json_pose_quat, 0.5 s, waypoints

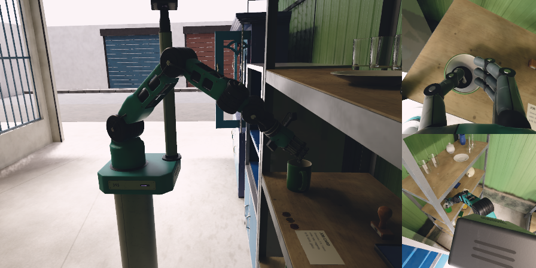R 224 656 127, -14 70 -71, 89 40 22, 14, tips 0 -15 122, 19 14 123, 0 14 123, -19 14 123. Camera 1144 401 458, -96 -7 -27, -7 100 -2
{"arm": {"position": [0.224, 0.656, 0.127], "rotation": [0.254, -0.467, -0.797, -0.288], "gripper": 0.014, "thumb": [0.000, -0.015, 0.122], "index": [0.019, 0.014, 0.123], "middle": [0.000, 0.014, 0.123], "ring": [-0.019, 0.014, 0.123]}}

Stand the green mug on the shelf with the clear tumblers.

{"arm": {"position": [0.279, 0.633, 0.118], "rotation": [0.381, -0.505, -0.708, -0.314], "gripper": 0.023, "thumb": [0.000, -0.019, 0.121], "index": [0.019, 0.018, 0.123], "middle": [0.000, 0.019, 0.123], "ring": [-0.019, 0.018, 0.123]}}
